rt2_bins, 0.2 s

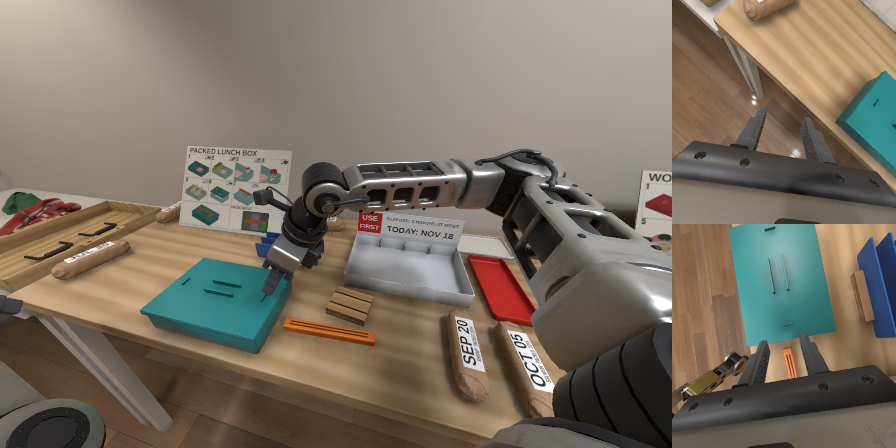R 444 -126 989, 34 34 -88, 70 -71 0, 42. L 587 266 1010, 52 -15 -84, -27 -96 0, 49. Base. Camera 116 -49 1284, 73 -47 -49, -54 -84 0

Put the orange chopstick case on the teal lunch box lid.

0 100 105 132 126 130 129 158 128 128 128 128 128 128 142 128 128 128
